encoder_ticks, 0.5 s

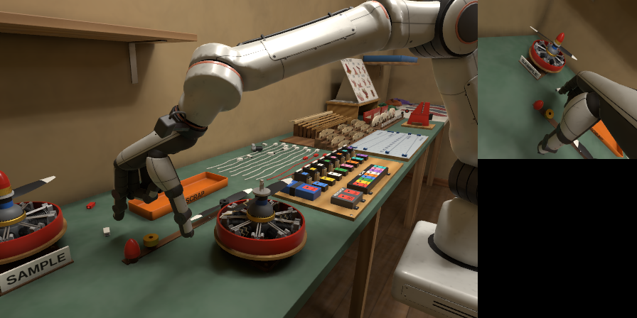R joints -51 26 82 -44 53 39, 556 517 56, 0 -1 -100, 97 25 -1, 96, tips 22 -15 175, 22 143 178, 9 62 108, -14 57 94, -30 55 84. Torso joints 327. Base. Camera 111 821 334, 59 -76 -29, -79 -62 1
1466,2347,2976,1544,2652,2493,96,22,-15,175,22,143,178,9,62,108,-14,57,94,-30,55,84,327,0,0,2048

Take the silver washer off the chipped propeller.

1466,2327,2942,1551,2708,2441,75,21,2,176,22,131,178,9,62,105,-14,57,93,-30,55,84,327,0,0,2048
